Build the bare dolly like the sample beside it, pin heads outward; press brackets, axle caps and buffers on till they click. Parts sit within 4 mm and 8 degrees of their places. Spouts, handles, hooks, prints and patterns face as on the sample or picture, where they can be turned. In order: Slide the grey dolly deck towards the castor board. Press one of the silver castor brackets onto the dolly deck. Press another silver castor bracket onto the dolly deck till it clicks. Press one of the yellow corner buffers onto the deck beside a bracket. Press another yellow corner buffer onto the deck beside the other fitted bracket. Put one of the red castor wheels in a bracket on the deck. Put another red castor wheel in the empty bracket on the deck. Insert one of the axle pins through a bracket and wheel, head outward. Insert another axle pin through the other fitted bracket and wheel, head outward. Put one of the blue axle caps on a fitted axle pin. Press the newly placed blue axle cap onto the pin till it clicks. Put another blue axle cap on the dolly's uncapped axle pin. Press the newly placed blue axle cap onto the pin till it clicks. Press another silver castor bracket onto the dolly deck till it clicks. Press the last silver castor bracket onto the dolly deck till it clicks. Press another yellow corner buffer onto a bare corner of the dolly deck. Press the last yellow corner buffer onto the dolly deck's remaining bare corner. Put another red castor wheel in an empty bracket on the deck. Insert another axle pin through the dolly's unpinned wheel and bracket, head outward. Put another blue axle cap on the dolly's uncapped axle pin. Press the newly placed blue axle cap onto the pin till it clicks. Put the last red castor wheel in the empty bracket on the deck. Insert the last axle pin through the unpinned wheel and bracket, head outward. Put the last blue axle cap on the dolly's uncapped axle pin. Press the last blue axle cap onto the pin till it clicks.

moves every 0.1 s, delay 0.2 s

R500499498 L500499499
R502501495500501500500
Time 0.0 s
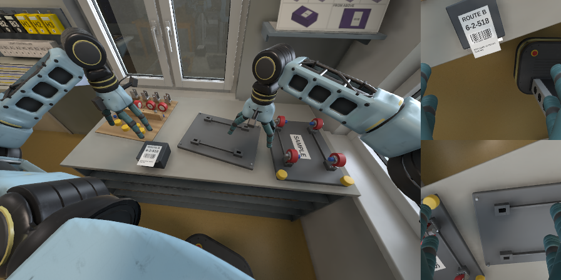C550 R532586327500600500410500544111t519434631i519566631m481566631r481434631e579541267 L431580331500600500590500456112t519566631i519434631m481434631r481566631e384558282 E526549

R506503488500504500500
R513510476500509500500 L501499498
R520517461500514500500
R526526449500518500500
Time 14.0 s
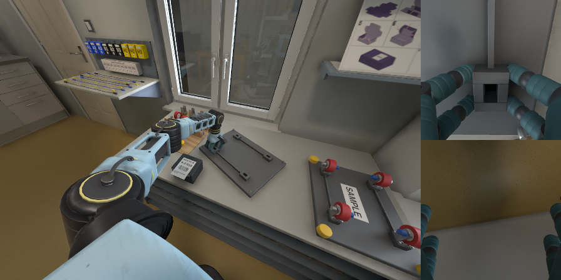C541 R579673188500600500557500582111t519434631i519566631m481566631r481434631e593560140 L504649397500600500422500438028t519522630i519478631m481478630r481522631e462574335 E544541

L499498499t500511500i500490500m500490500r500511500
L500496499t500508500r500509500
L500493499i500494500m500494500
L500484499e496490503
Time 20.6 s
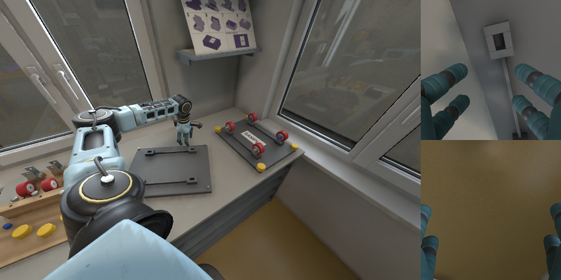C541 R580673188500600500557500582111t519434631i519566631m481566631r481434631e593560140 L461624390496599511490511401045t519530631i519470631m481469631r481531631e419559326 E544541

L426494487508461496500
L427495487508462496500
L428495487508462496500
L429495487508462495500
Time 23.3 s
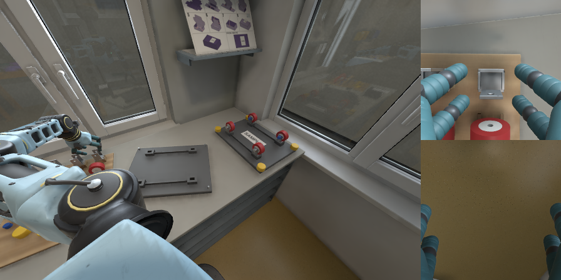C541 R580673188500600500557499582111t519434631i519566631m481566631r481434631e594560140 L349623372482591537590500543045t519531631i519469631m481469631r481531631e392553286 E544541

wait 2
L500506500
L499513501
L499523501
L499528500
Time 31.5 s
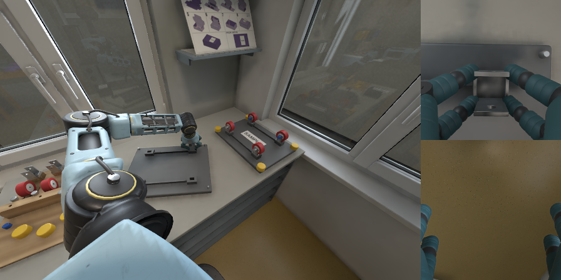C541 R580673188500600500557500582111t519434631i519566631m481566631r481434631e593560140 L472632388496592540600500510023t519520629i519481630m481481630r481520630e415558322 E544541

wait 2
L500498499t500491497i500516494m500515494r500484494
L500499499t500499500i500499500m500500499r500501500
Lt500502500i500498500m500498500r500502500
L500497499t500504500i500496500m500496500r500504500
L499493499t500508500i500492500m500492500r500508500
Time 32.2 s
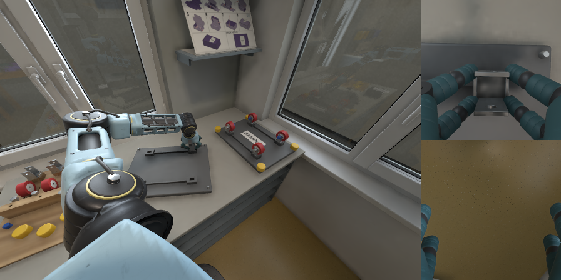C541 R580673188500600500557500582111t519434631i519566631m481566631r481434631e593560140 L472632388496592540600500510026t519521630i519480630m481479630r481521630e415558323 E544541

L499487499t500509501i500491501m500492501r500508501
L497476499t500505501
L493466498499500500500t500502501m500496501
L481459496497499500500
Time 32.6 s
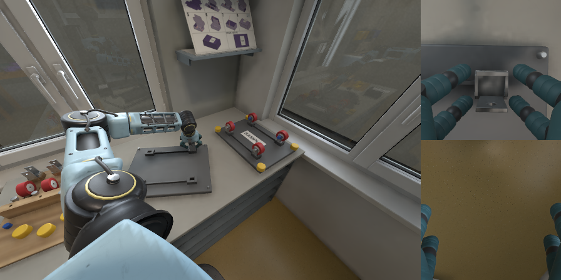C541 R580673188500600500557500582111t519434631i519566631m481566631r481434631e593560140 L472629388497592540600500510042t519530630i519472631m481472630r481529631e415558322 E544541

L466459494496497500500r500501500
L449465491495496500500e474484472
L437474489494495500500e471485465
L428483487495495500500
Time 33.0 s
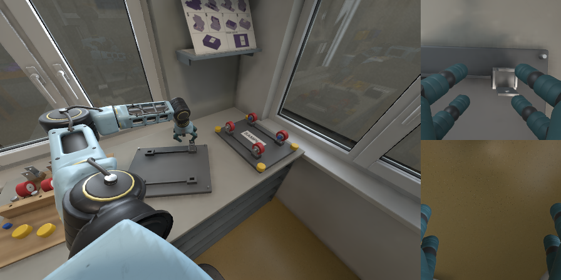C541 R580673188500600500557500582111t519434631i519566631m481566631r481434631e593560140 L462614386496593537599500512045t519531631i519470631m481469631r481531631e408552315 E544541

L425488486495495500500
L423492486497495500500
L422494486498494500500
L421496486499494500500e485492461
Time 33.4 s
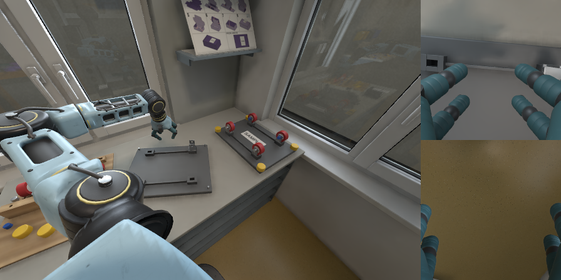C541 R580674188500600500557500582111t519434631i519566631m481566631r481434631e593561140 L436609382494595531598500518045t519531631i519470631m481469631r481531631e398547301 E544541

L421497486499494501500e488496464
L422498486500495501500
L422499486501495501500
L421500486502494501500
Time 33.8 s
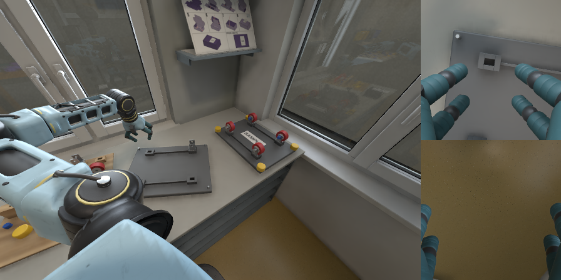C541 R580673188500600500557500582111t519434631i519566631m481566631r481434631e593560140 L412608378493595530597500524045t519531631i519470631m481469631r481531631e394545290 E544541

L421502486503494502500
L422504485504494502500
L423505485504495502500
L423506485506494503500
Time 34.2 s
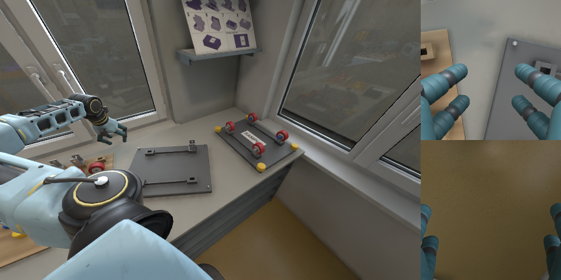C541 R580673188500600500557499582111t519434631i519566631m481566631r481434631e593560140 L384608373490594532595500530045t519531631i519470631m481469631r481531631e392545281 E544541

L424508486507494504500
L425511486509494505500
L428515487510495505500
L435521488511496505500
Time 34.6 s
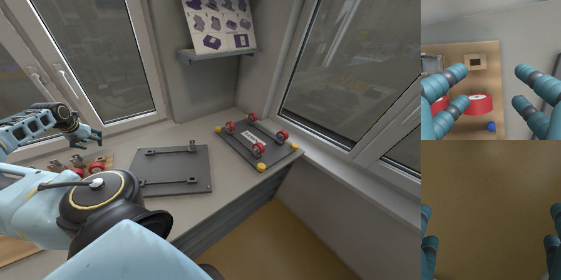C541 R580673188500600500557499582111t519434631i519566631m481566631r481434631e593560140 L353611367485591539593500537045t519531631i519470631m481469631r481531631e391550276 E544541

L445525490511496505500
L461525493509497505500
L477520496
L490511499503499502500
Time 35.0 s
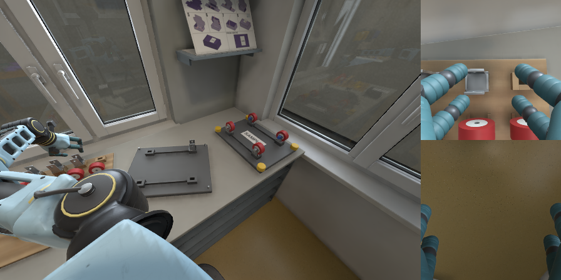C541 R580673188500600500557499582111t519434631i519566631m481566631r481434631e594560140 L333618364479585548591499541045t519531631i519470631m481469631r481531631e391558277 E544541

hold
hold
hold
hold
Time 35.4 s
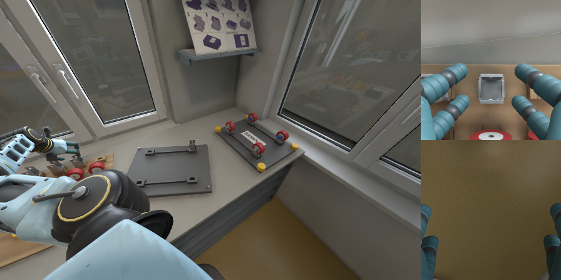C541 R580673188500600500557499582111t519434631i519566631m481566631r481434631e594560140 L329622363477583551591500542045t519531631i519470631m481469631r481531631e391563278 E544541

L501500500
L501502500
L501506500
L501512501499499501500
L502519501
L502523501
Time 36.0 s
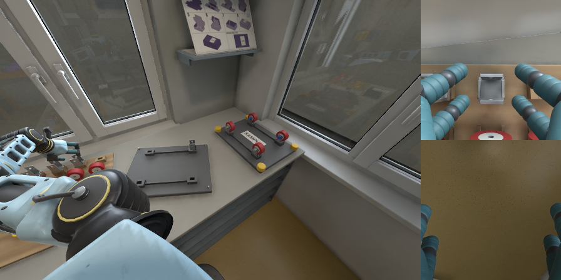C541 R580673188500600500557499582111t519434631i519566631m481566631r481434631e594560140 L329623363477583551591500542045t519531631i519470631m481469631r481531631e391563278 E544541

L501523500
L501519499
L501513499
hold
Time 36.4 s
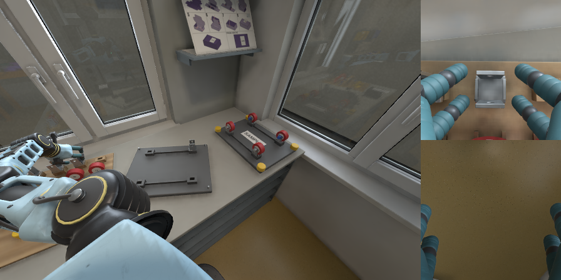C541 R580673188500600500557499582111t519434631i519566631m481566631r481434631e594560140 L329632363476583550590501543045t519531631i519470631m481469631r481531631e392568280 E544541

L500502500
hold
hold
hold
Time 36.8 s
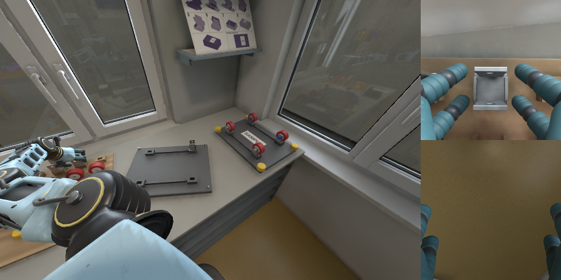C541 R580673188500600500557499582111t519434631i519566631m481566631r481434631e594560140 L329634363475583550590501543045t519531631i519470631m481469631r481531631e393569281 E544541

hold
hold
L501499500
L502499500
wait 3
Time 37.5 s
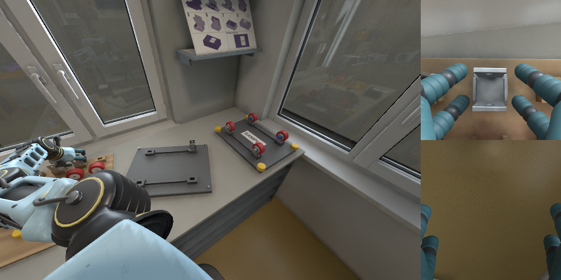C541 R580673188500600500557499582111t519434631i519566631m481566631r481434631e594560140 L330634363475583550590501543045t519531631i519470631m481469631r481531631e393569281 E544541

L501500500t500494500i500506500m500506500r500494500
L501501500t500497500i500504500m500503500r500496500
Lt500490497i500516496m500516496r500484496
L500501500t500495500i500505500m500505500r500495500
L500500500i500504501m500499501r500496501
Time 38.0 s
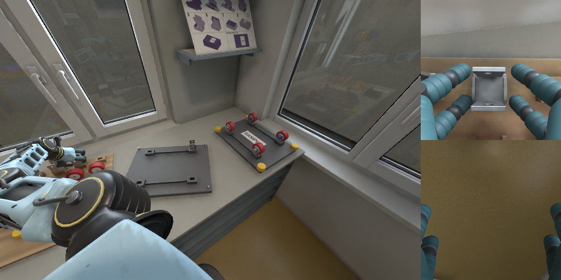C541 R580673188500600500557499582111t519434631i519566631m481566631r481434631e594560140 L330635363475583550590501543034t519525630i519476631m481475631r481525631e393569281 E544541

L501498500t500498501i500497501m500496501r500503501
L501494500t500497500i500506499m500506499r500494499
L501489500t500488496i500521492m500521493r500481493
L503480500499501499500t500481492i500531486m500531487r500470487
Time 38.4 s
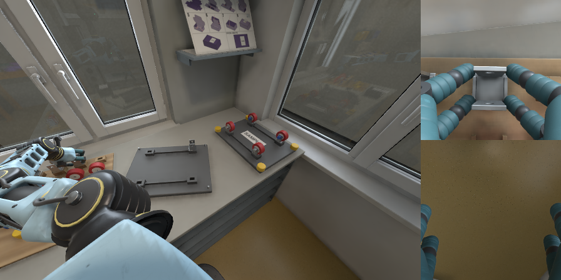C541 R580673188500600500557499582111t519434631i519566631m481566631r481434631e593560140 L330634363475583550590501543028t519521631i519477631m481476631r481522631e393569281 E544541

L509472500498501498500t500483493i500526488m500526489r500475489
L521468502495503497500t500485494i500524490m500523491r500477490
L535469504491504496500
L550474506489506495500
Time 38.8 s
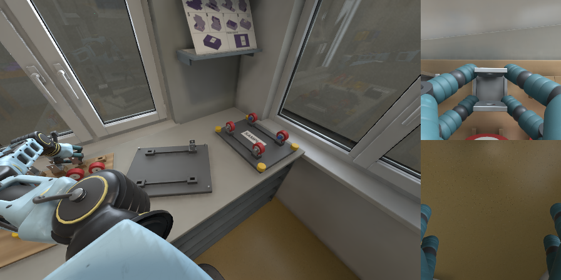C541 R580673188501600500557499582111t519434631i519566631m481566631r481434631e594560140 L332628363477584549591500542023t519519630i519480631m481480630r481519630e392566279 E544541

L561480507489507495500t500486495i500523490r500478491
L568486508491508496500
L570490508493509497500t500487495i500522491m500521491r500479491
L571494508496509498500m500521492r500480492
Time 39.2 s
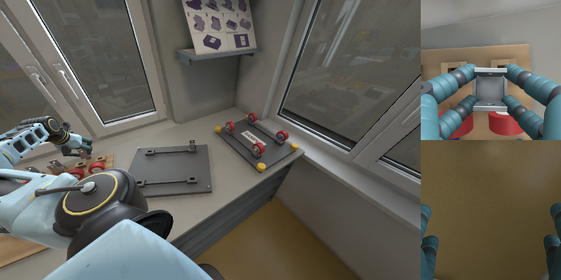C541 R580673188501600500557499582111t519434631i519566631m481566631r481434631e594560140 L349619366485591539593500536023t519519630i519480631m481480630r481519630e391556277 E544541

L572496508498509498500t500488496
L573498508500509499500i500521492
L573500508502509500500e500497498
L572503507506509500500e500499499
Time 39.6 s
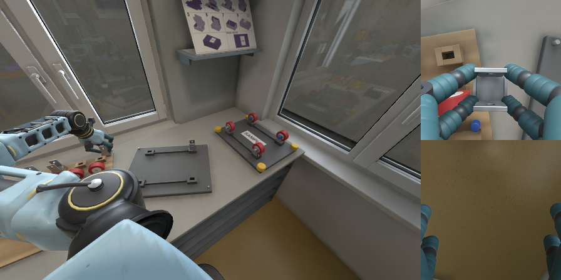C541 R580673188501600500557500582111t519434631i519566631m481566631r481434631e594560140 L374618369490593536597500526023t519519630i519480631m481480630r481519630e391550275 E544541

L570505507509509500500
L565509506511509500500
L558511505512508501500
L545511503511506500500
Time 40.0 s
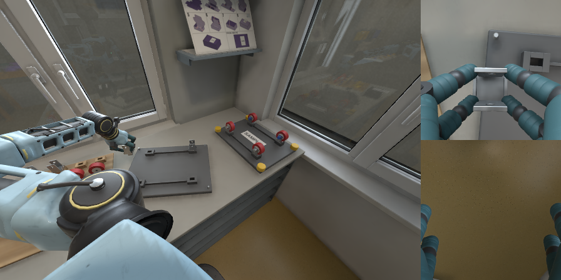C541 R580673188500600500557500582111t519434631i519566631m481566631r481434631e594560140 L399619372493590543599500515023t519519630i519480631m481480630r481519630e391548275 E544541

L531509502509504500500
L516505501
hold
L502499499
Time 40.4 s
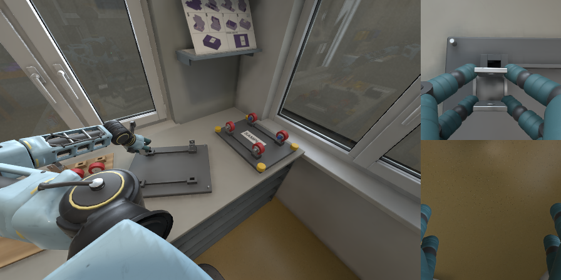C541 R580673188500600500557500582111t519434631i519566631m481566631r481434631e593560140 L414623373495584554600500509023t519519630i519480631m481480630r481519630e391549276 E544541

hold
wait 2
L500499500501500500500
L500500503500500500500
L499500508
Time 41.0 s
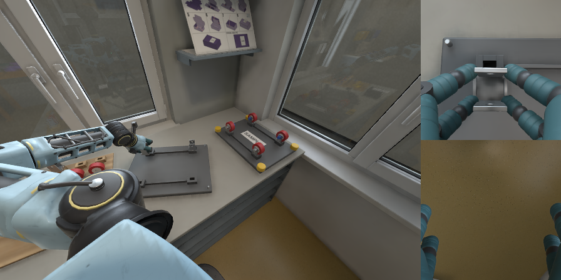C541 R580673188500600500557500582111t519434631i519566631m481566631r481434631e593560140 L415623373496583555600500508023t519519630i519480631m481480630r481519630e391550277 E544541

L498501515498500500500
L498502522497499500500
L498503523
L498504517498499501500
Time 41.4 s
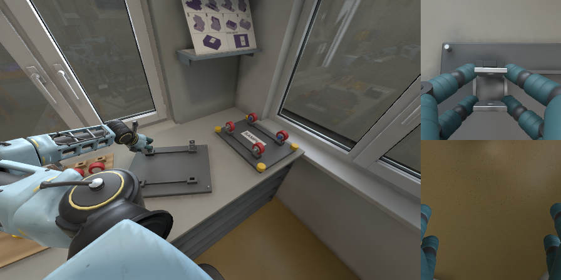C541 R580673188500600500557499582111t519434631i519566631m481566631r481434631e593560140 L414624377496584554600500508023t519519630i519480631m481480630r481519630e391550279 E544541

L499506509
L499509502e501507506
L500512500e501507505
L500515500
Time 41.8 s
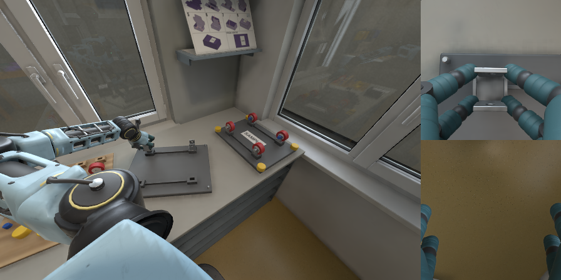C541 R580673188500600500557500582111t519434631i519566631m481566631r481434631e593560140 L413626383495585552600501509023t519519630i519480631m481480630r481519630e393551286 E544541

L500516500
L500514500
L500512500
L499515501
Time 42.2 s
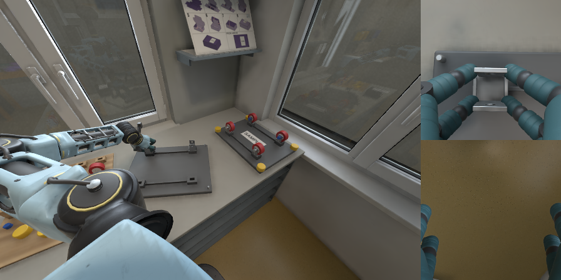C541 R580674188500600500557500582111t519434631i519566631m481566631r481434631e594561140 L413632383495585552600501509023t519519630i519480631m481480630r481519630e393554289 E544541

L499516502
hold
Li500523491r500480492
L499515502t499487495i500523490m500523491r500479491
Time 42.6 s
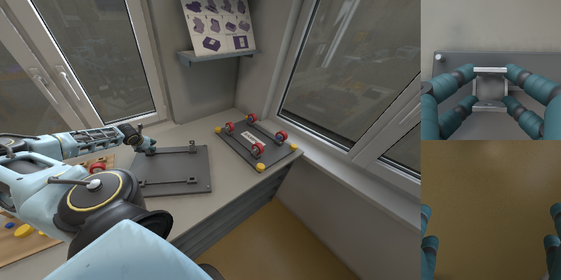C541 R580674189500600501557499582111t519434631i519566631m481566631r481434631e593561142 L413632384495584553600500509023t519519630i519480631m481479630r481519630e392554291 E544541

L499511502
L499505501t500486495i500525490m500524491r500478491
L499501500i500525489m500525490r500477490
L499498499t500485495i500526489r500476490
L500497499
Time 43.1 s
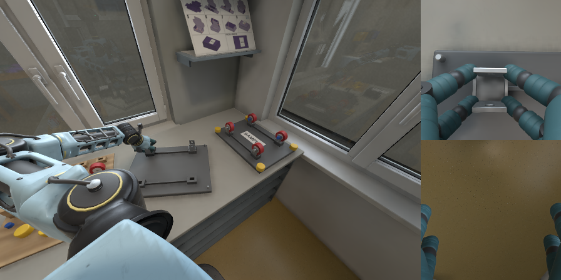C541 R580674189500600501557499582111t519434631i519566631m481566631r481434631e593561142 L413632384494585553600501509023t519519630i519480630m481480630r481519630e393554291 E544541

L500497499
hold
hold
Lt500486495i500524490m500523490r500477490
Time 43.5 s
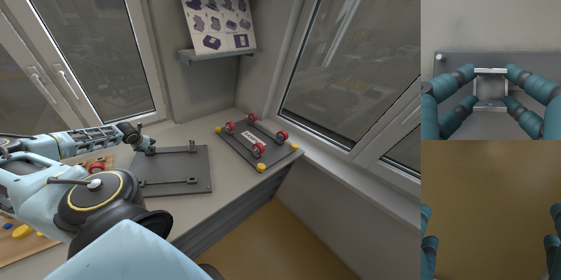C541 R580673188500600500557500582111t519434631i519566631m481566631r481434631e594561140 L413631383495585552600501509023t519519630i519480630m481480630r481519630e393553288 E544541

hold
L500497499
L500496499
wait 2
L500498499t500489497i500518494m500517494r500483494
L500500499t500496499i500506498m500506498r500494498
Lt500501500i500499500m500499500r500501500
L500498500t500503500i500497500m500497500r500503500
L500493500t500505500i500495500m500495500r500505500
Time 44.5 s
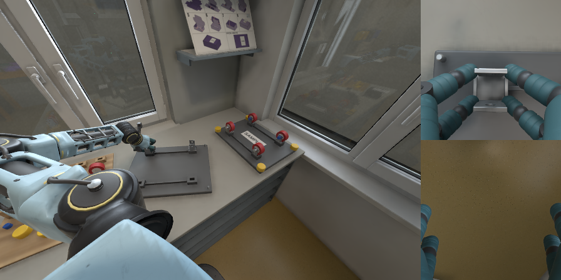C541 R580673188500600500557500582111t519434631i519566631m481566631r481434631e594561140 L413631383495585552600501509024t519520630i519480631m481480631r481520630e393553288 E544541

L500486500t500508500i500492500m500492500r500509500
L500479499r500507500
L500474499
L500476499
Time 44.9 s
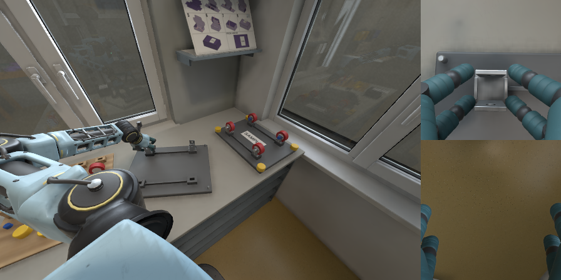C541 R580674188500600500557500582111t519434631i519566631m481566631r481434631e594561140 L413629383495585552600501509035t519526630i519474631m481474631r481525630e393553288 E544541

L500482499t500501500
L500490499t500501501r500501501
hold
L500498500
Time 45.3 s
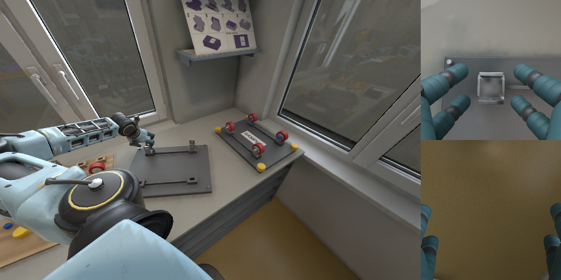C541 R580674188500600500557500582111t519434631i519566631m481566631r481434631e594561140 L413621383494585552600501509043t519530630i519470631m481470631r481529630e392551286 E544541

hold
hold
hold
R500496500e500496500 L500495499e500499499
R500488500e500488500 L500487499e500491499
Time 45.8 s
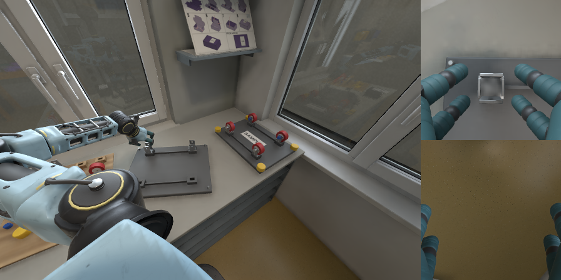C541 R580674188500600500557500582111t519434631i519566631m481566631r481434631e594561140 L413620383495585552600501509044t519530631i519470631m481470631r481530631e392551285 E544541

R500478500e499479499 L500478499e500481499
R500471499e497472497 L500471500e500475499
R500469499e497471497 L500469500e500473499
R500472499e499473498 L500471500e500474499
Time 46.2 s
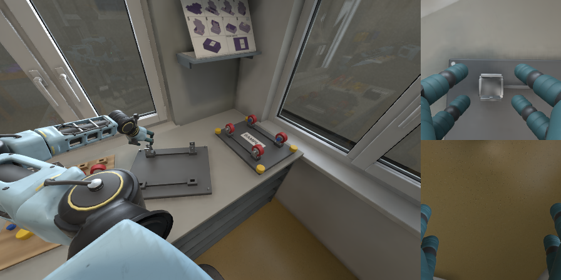C541 R580672188500600500557499582111t519434631i519566631m481566631r481434631e593560140 L413619383495585552600501509044t519530631i519470631m481470631r481530631e392551285 E544541

R500475500e500476500 L500475499e500475500
R500478500e500478501 L501478499e500477500
R500480500e501479502 L501479500e500478500
R500485500e504483504 L500484500e500480501
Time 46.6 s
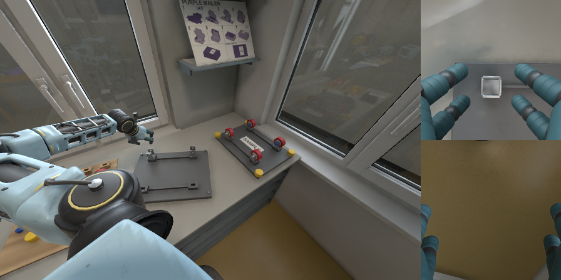C541 R580671188500600500557500582111t519434631i519566631m481566631r481434631e593560139 L413618383495585552600501509044t519530631i519470631m481470631r481530631e392552285 E544541

hold
hold
hold
hold
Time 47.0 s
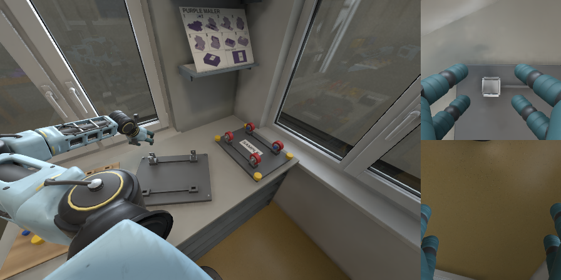C541 R580673188500600500557500582111t519434631i519566631m481566631r481434631e594561140 L413620383495585552600501509044t519530631i519470631m481470631r481530631e392552285 E544541

hold
L494500498500501502500t500503500i500497501m500497501r500503500
L487500497501502504500
L473503491500504509500i500497500m500497500
L462507483500506513500
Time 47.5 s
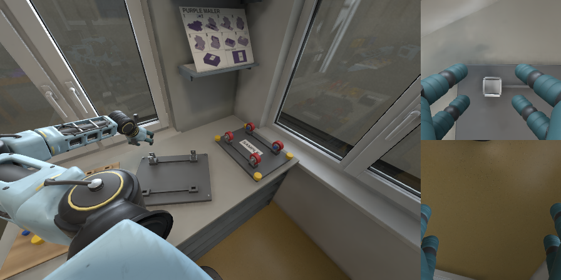C541 R580673188500600500557500582111t519434631i519566631m481566631r481434631e594560140 L412620383494585552600502509047t519532631i519469631m481469631r481531631e392551285 E544541

L452513472498508515500
L448517463496509515500
L449520455493510513500e499487471
L453522450491511511500e501483474
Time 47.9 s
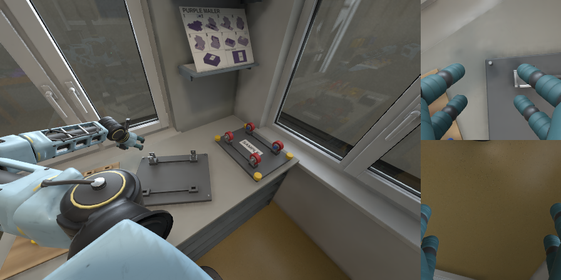C541 R580673188500600500557500582111t519434631i519566631m481566631r481434631e594560140 L398623376485584552599517501050t519533631i519467631m481467631r481533631e391549279 E544541

L459524445489512509500e505470484
L464524442488512507500e511455500
L471524439487512504500e516449515
L476524437486512502500e516459519
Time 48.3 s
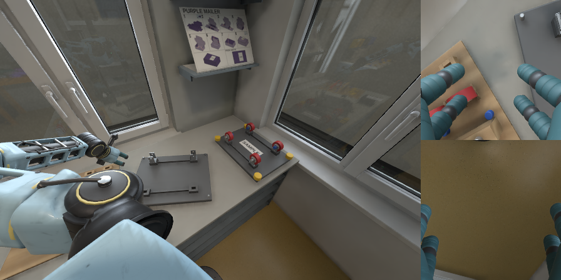C541 R580673189500600500557499582111t519434631i519566631m481566631r481434631e594561141 L382632358481587545594529485050t519533631i519467631m481467631r481533631e392542270 E544541

R501500500 L483525435484512500500e510476511
L489526434482512499500e503492499
L497528435481512496500e498503493
L502529437480512494500e497507496
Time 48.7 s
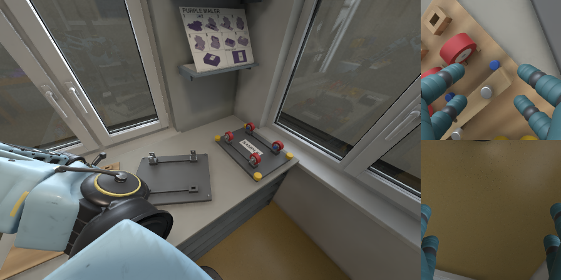C541 R580673188500600500557500582111t519434631i519566631m481566631r481434631e593561140 L374640335485593532590527466050t519533631i519467631m481467631r481533631e396528275 E544541

L507529443480511492500e495512499
L509528450482510492500e494515499
L509523463485508493500
L507517476490505495500
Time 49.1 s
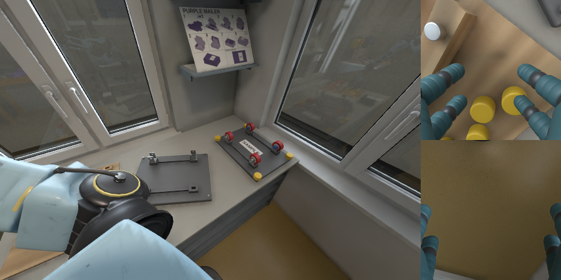C541 R580673189500600500557499582111t519434631i519566631m481566631r481434631e594561141 L374651313494599512585511449050t519533631i519467631m481467631r481533631e396529273 E544541

L504509488494502497500
hold
hold
hold
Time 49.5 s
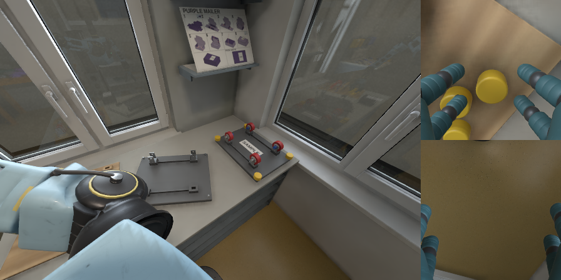C541 R580673189500600500557499582111t519434631i519566631m481566631r481434631e594561141 L376656304500600500582500443050t519533631i519467631m481467631r481533631e394534273 E544541

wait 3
L501500501
hold
hold
L500500500
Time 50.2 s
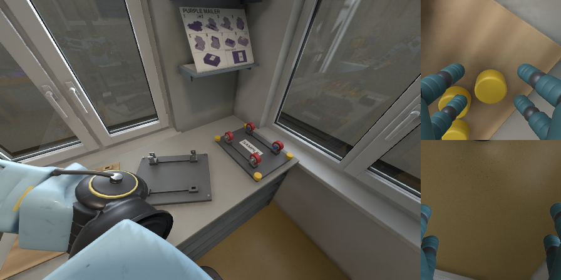C541 R580673189500600500557499582111t519434631i519566631m481566631r481434631e594561141 L377657304500600500583500444050t519533631i519467631m481467631r481533631e394534273 E544541

hold
L500500500
L500501500
L500504500500501500500
L501509500
L501515500
L501519500
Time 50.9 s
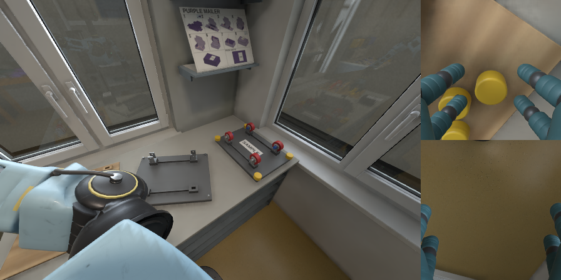C541 R580673189500600500557499582111t519434631i519566631m481566631r481434631e594561141 L376657304500600500582500443050t519533631i519467631m481467631r481533631e394535274 E544541

L500516500
L500511500
hold
hold
